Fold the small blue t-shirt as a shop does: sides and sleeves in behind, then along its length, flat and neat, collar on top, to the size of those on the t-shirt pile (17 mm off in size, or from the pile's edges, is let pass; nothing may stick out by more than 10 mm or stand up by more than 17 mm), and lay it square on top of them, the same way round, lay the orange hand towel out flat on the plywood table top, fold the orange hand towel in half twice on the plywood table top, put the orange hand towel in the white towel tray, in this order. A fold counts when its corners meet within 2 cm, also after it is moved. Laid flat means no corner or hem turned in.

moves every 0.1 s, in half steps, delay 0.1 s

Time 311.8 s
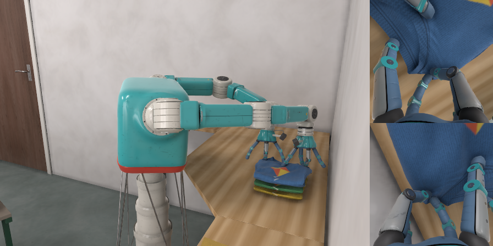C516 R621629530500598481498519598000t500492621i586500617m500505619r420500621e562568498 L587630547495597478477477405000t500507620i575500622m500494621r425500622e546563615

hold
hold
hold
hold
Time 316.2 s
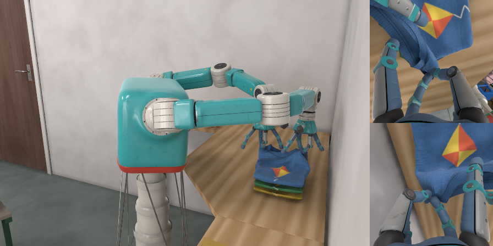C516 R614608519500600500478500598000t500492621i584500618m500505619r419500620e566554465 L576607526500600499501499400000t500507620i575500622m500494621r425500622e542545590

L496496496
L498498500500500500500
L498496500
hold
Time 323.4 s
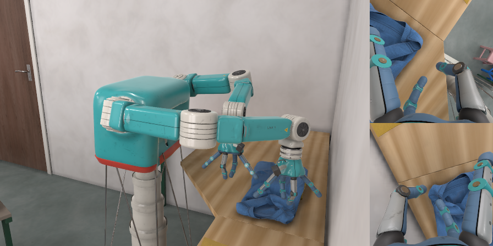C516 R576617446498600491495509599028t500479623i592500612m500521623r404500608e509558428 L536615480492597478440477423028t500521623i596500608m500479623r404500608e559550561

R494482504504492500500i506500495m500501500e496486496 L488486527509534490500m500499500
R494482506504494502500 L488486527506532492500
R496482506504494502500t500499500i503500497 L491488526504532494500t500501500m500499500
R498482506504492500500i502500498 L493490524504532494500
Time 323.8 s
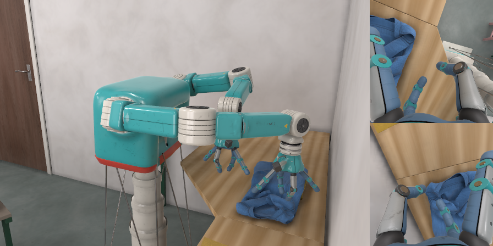C516 R575614447497600494490505599030t500479623i595500609m500521623r404500608e508556427 L534613486494599485422486440030t500521623i596500608m500479623r404500608e559547562

R498482508504492500500m500501500 L495490524504532492500m500499500
R495482510502494500500i503500497 L497490524504532492500
R495484510502494498500t500499500m500501500 L497490524504534494500t500501500m500499500
R495484510504492498500 L499490522506536494500
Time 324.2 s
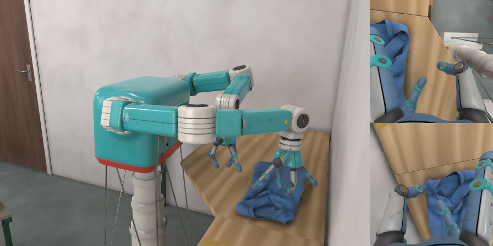C516 R574610449497600496485503599031t500478623i594500610m500522623r404500608e508555427 L533611492496599490409492460031t500522623i596500608m500478623r404500608e560545564

R497484510504492498500i502500498m500501500 L501492522506536494500t500501500m500499500
R497486512502494498500 L503494522506534494500
R497486512502494498500t500499500m500501500 L505494522506536496500t500501500m500499500
R497486512502492498500 L505494520506538496500
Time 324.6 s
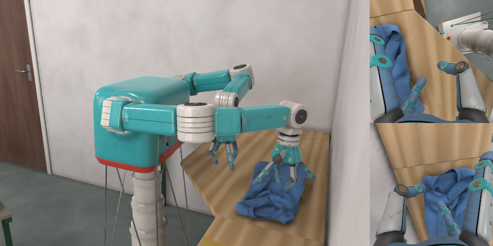C516 R574608451499600499479501598033t500477623i594500611m500523623r404500608e507554426 L534610496498600495401497486033t500523623i596500608m500477623r404500608e561544566

R497488514502492498500 L505496518506536496500
R497490512 L505496516504530496500
R499492510502496500500 L503496510502522496500
L500498506502512498500
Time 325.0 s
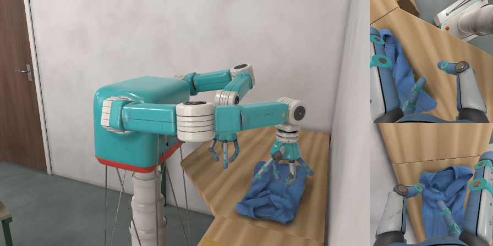C516 R574606454500600500474500597034t500476623i594500611m500524624r404500608e507553426 L535610500500600499401500512034t500524623i596500608m500476623r404500608e562544568

L498498502
hold
hold
R496504504496508500500t500499500m500502500 L504498508
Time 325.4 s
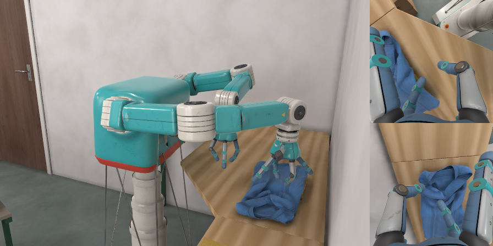C516 R574606454500600500474500596034t500476623i594500611m500524624r404500608e507553427 L535610500500600500401500514034t500524623i596500608m500476623r404500608e562544567

R492514508492516500500t500497500m500504500 L509498517500502500500
R489524513488524499500 L516498527500506500500
R487530513486532499500t500497500m500503500 L522498531500506500500t500499500
R485534515486536501500t500497500m500503500 L526500536500506500500
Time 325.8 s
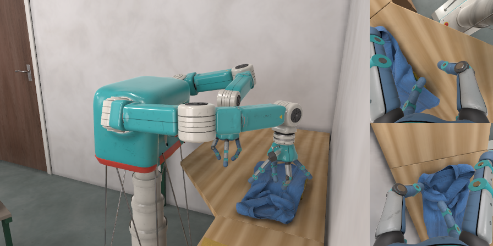C516 R572611456499600493491507599041t500473623i594500611m500527624r404500608e508554427 L539610505500600500401500517034t500524623i596500608m500476623r404500608e564544573

R485534517484534501500t500497500m500503500 L528500536500508500500m500502499e516494539
R485532517484534501500t500496500m500504500 L528500534500508500500m500501500
R485530515486534501500e515506519 L528500532500506498500t500499500m500502500
R485532515486534501500t500496500m500504500e515504521 L528502530500506498500m500500501
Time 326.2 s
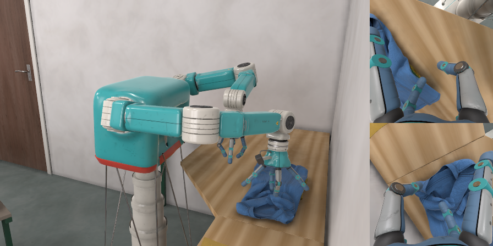C516 R570618459495599484514517598047t500469623i594500611m500530624r404500608e510556430 L545610512500600500402500522033t500523623i596500608m500477623r404500608e567544579

R487532517484534499500e517512523 L530502530500506500500t500499500m500501500
R489526513486528499500m500503500e511516517 L532504528500506500500
R491522510492520502500t500499500e507514512 L535504526500506500500
R494528504496510500500t500499500 L535502522500506500500
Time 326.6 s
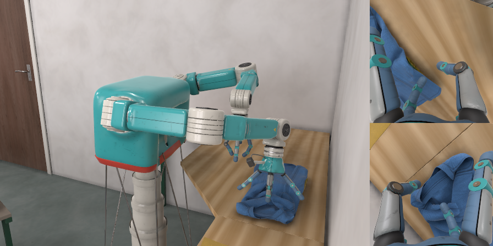C516 R567625462490596475535527590054t500466623i594500611m500534624r404500608e513558434 L552611518500600500404500527031t500522623i596500608m500478623r404500608e570544586

R496540502498504500500 L537502520500504500500
R498540500 L539504518500504500500
R498534498i503500497 L539504518500506500500
R498524500 L539504518
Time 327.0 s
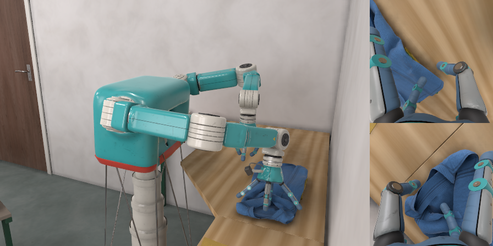C516 R567634462489596474538528588055t500466623i594500611m500534624r404500608e514564436 L561613522499600499405500531031t500522623i596500608m500478623r404500608e572546594

R496516496 L541504516500504498500
R493506486 L541506516502506500500
R487498473 L543508518
R482496463 L543508518500504500500
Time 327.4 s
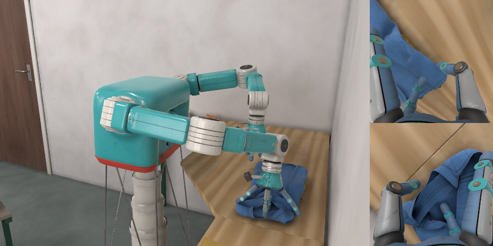C516 R565636459489596475538528588056t500466623i594500611m500535624r404500608e513565434 L571615526499600500406499534031t500522623i596500608m500478623r404500608e572548598

R480496457 L543508518500504498500
R480494461 L543508518500504498500
R484492467 L545510519500504500500
R484490469m500499499e483486479 L545510521500504500500
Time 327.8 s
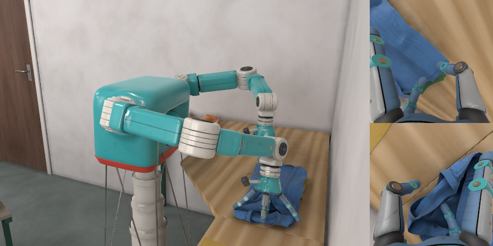C516 R562636450489596475538528588056t500466623i594500611m500535624r404500608e508564427 L581617530500600500407500537031t500522623i596500608m500478623r404500608e573551601

R484492467 L543510520500504500500
R480496459 L537508516
R479502453 L527506512
R479502453
